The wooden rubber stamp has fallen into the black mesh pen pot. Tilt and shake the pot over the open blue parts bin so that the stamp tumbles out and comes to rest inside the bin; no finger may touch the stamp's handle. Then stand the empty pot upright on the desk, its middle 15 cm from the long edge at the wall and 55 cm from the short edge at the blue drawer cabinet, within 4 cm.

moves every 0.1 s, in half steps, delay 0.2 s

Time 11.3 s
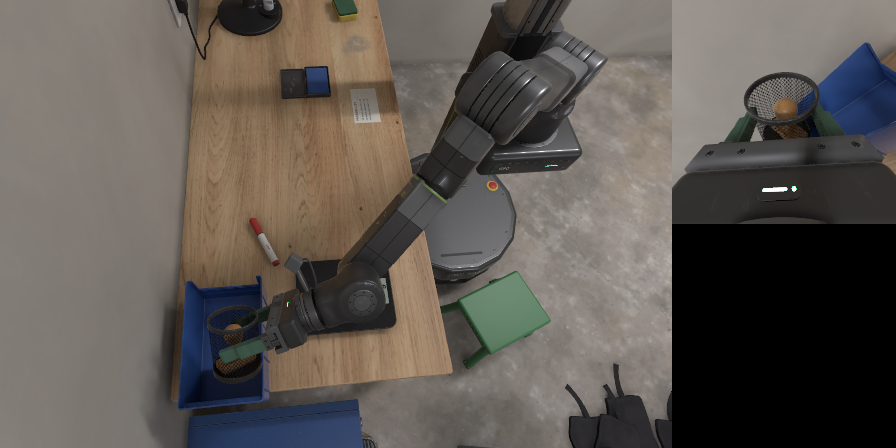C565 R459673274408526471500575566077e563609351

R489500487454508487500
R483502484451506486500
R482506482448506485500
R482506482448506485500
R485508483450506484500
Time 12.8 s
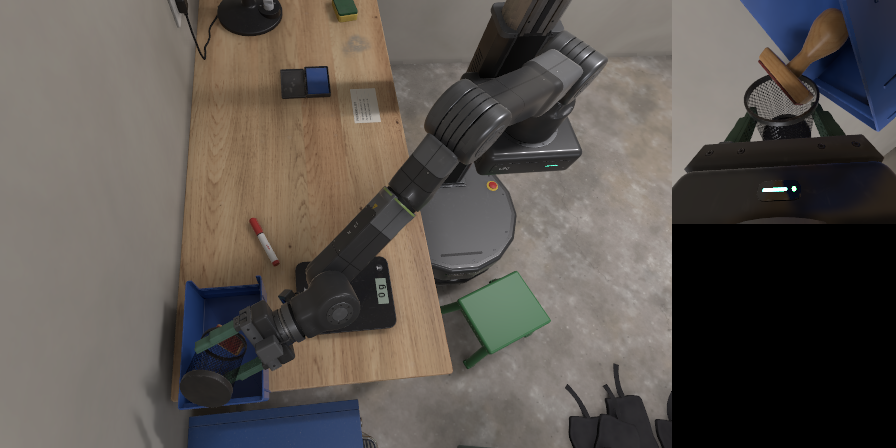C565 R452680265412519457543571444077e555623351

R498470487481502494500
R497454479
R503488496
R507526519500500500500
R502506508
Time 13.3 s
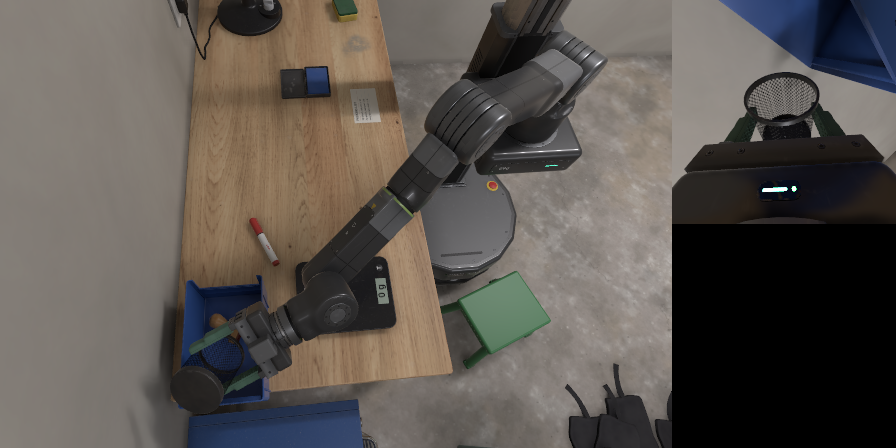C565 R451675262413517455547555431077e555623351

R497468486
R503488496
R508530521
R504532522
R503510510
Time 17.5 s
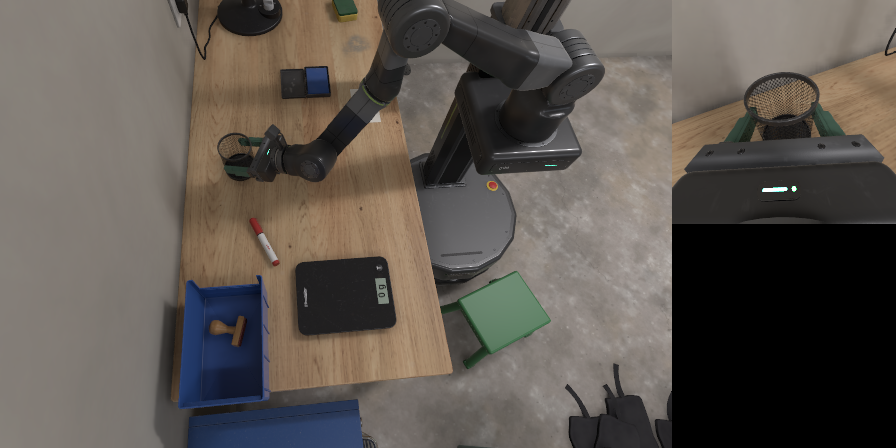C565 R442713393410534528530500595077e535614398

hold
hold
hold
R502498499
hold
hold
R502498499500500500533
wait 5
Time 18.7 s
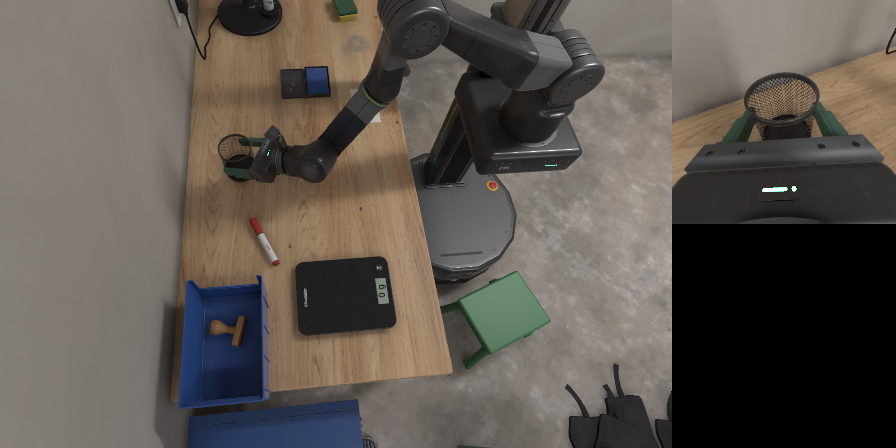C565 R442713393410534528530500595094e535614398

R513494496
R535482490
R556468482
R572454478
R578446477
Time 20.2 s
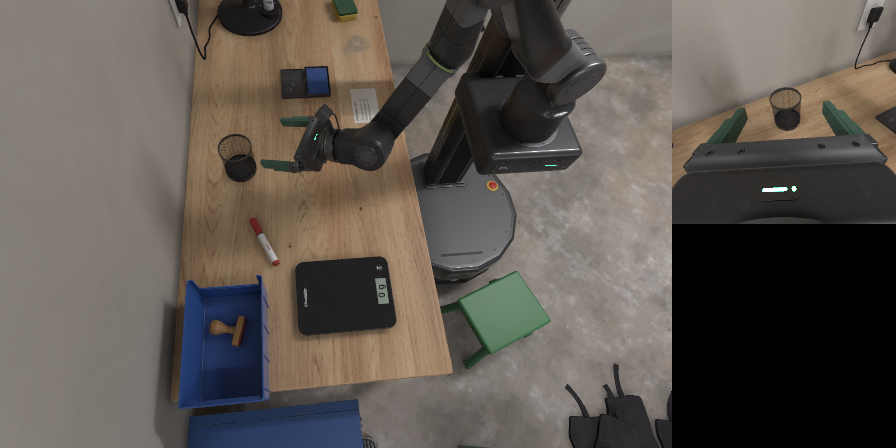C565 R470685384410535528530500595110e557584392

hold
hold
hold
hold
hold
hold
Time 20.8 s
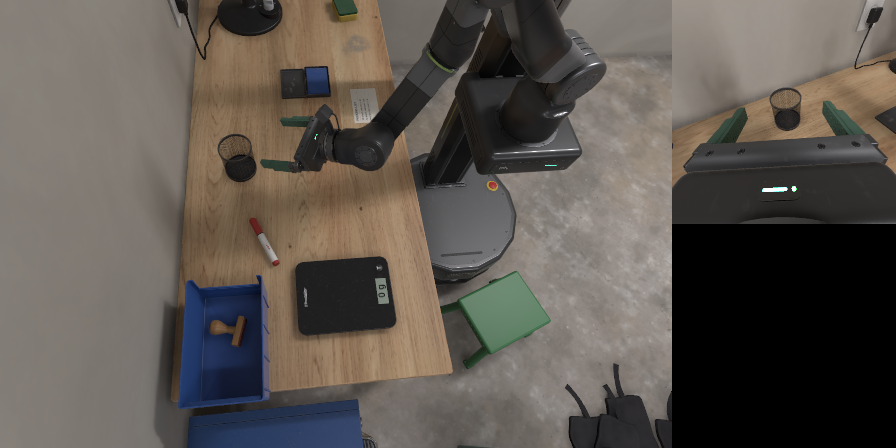C565 R470685384410534528530500595110e557584391

hold
hold
hold
hold
hold
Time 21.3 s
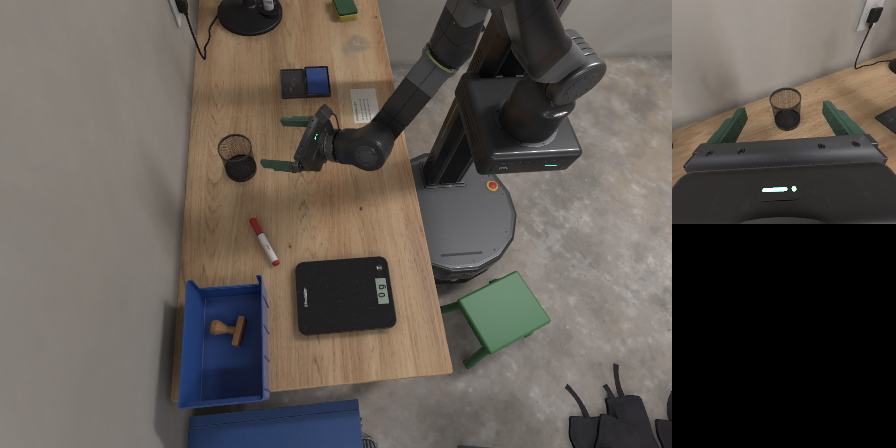C565 R470685384410534528530500595110e557584391

done
